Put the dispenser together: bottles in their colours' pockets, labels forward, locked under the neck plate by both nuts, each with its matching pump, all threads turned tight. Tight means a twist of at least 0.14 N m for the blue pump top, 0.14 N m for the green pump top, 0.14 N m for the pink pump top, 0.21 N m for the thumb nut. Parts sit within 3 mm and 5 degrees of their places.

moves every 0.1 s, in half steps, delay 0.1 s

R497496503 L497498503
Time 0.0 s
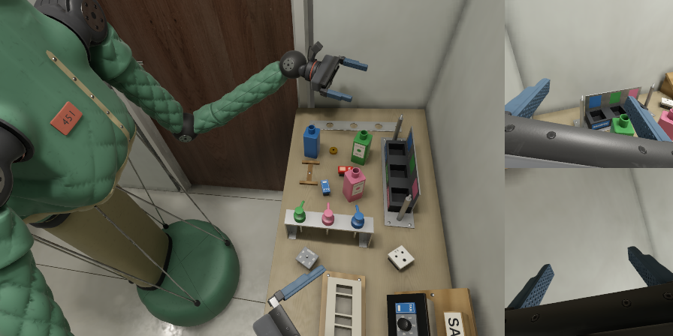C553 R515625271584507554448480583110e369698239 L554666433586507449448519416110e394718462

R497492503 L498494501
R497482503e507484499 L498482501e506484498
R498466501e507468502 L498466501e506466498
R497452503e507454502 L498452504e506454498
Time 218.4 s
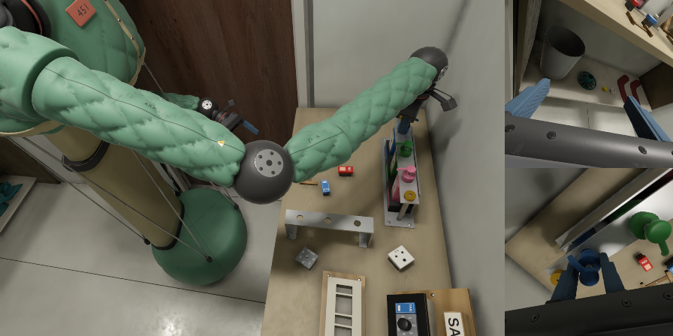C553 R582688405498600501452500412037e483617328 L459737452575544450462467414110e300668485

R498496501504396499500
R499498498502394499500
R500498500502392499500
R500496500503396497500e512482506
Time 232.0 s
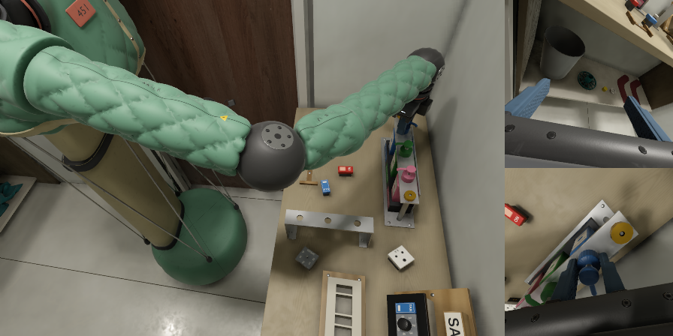C553 R582689405500600500568500574032e489603325 L459737452575544450462467414110e300668485

R497498500500524500500
R497498500500566500500
R497498500500598500490e497516513
R497498500500606500500
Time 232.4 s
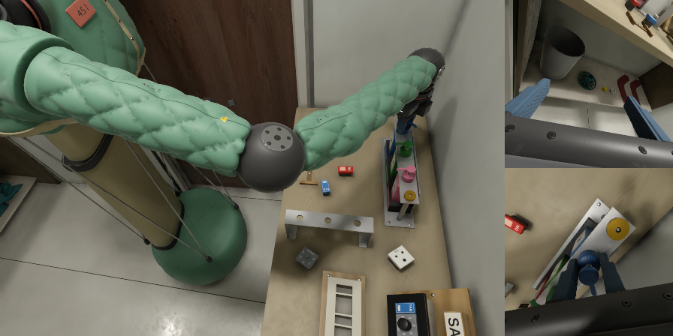C553 R582690405500600500581500558032e488604325 L459737452575544450462467414110e300668485

R498498501500608500500
R497498503500610500500e497520513
R498498501500610500500
R498498501500610500500
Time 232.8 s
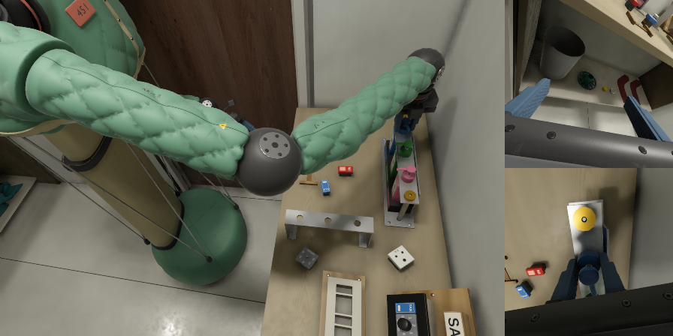C553 R582690405500600500599500485031e487607326 L459737452575544450462467414110e300668485

R497498500500610500500e496520514
R496498501499610498500
R498498501500610500500
R498498501500610500500e494522515
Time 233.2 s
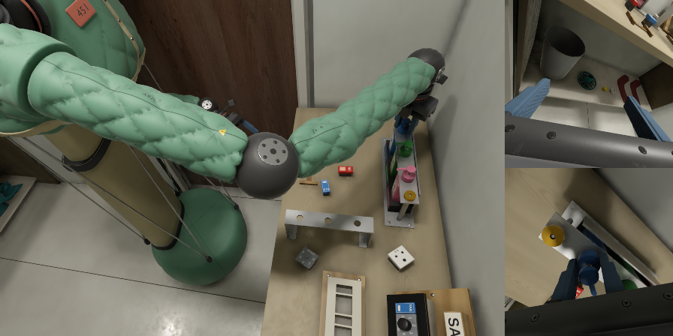C553 R582690405500600500559500420031e486611326 L459737452575544450462467414110e300668485

R498498501500602500500
R498498501499588498500
R498496501499578498500
R497496500500576497500e496514511
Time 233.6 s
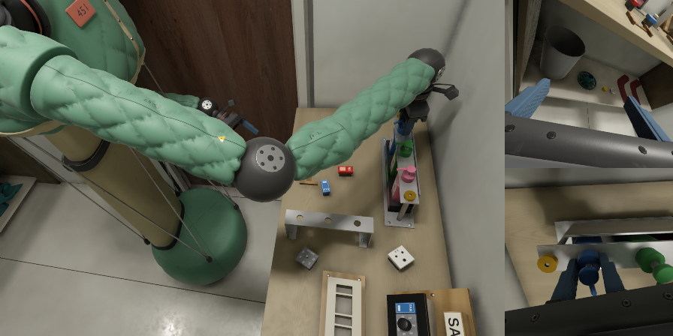C553 R582690405500600500492500400031e484615328 L459737452575544450462467414110e300668485

R497496500502574499500
R498498501500576500500
R498498501500560500500
R498498501500532500500
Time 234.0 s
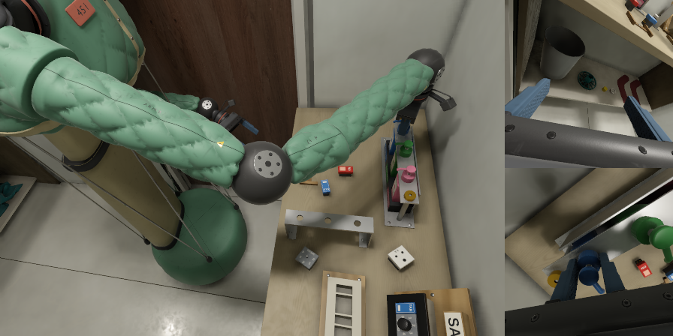C553 R582690405500600500443500418032e482619329 L459737452575544450462467414110e300668485

hold
hold
R498498501500502500515
hold
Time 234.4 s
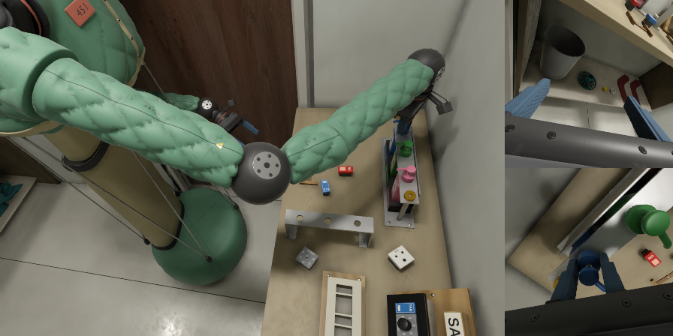C553 R582690405500600500433500426031e482620329 L459737452575544450462467414110e300668485

hold
hold
R496494501
R496484501
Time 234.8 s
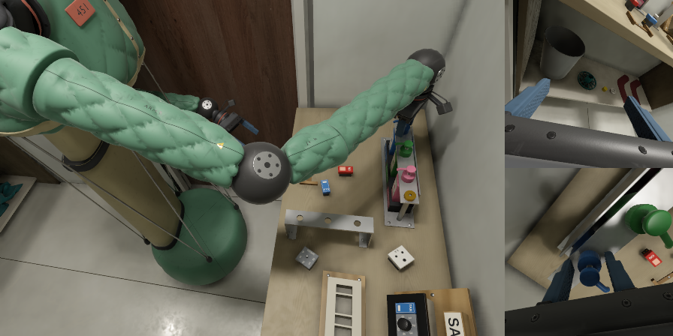C553 R582690405500600500432500426046e482620329 L459737452575544450462467414110e300668485

R497474500e507486499
R498456501
R497444500
R496448501500498497500
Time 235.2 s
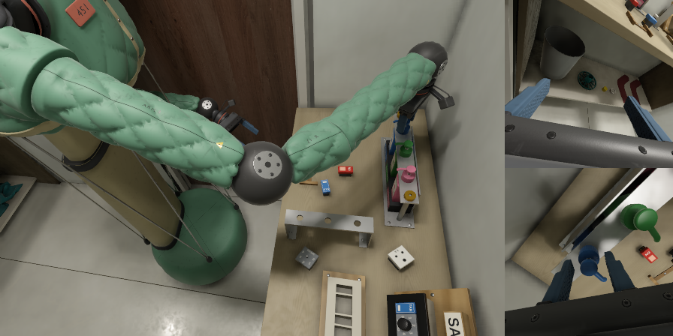C553 R582682405500600500432500426046e483617327 L459737452575544450462467414110e300668485

R490458500498496494500
R477462500497492490500
R460458502496488485500
R442458498494484479500e476492439
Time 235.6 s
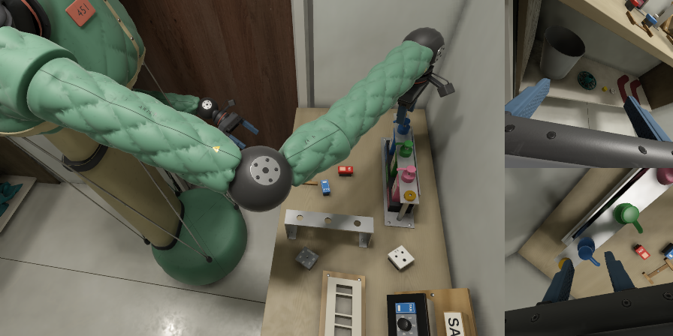C553 R579675405505600499435502424046e482615323 L459737452575544450462467414110e300668485

R427462495493482475500e470494429
R420470493493480475500e466498430
R415478494491480476500e464502437
R425480499491482476500e470500450
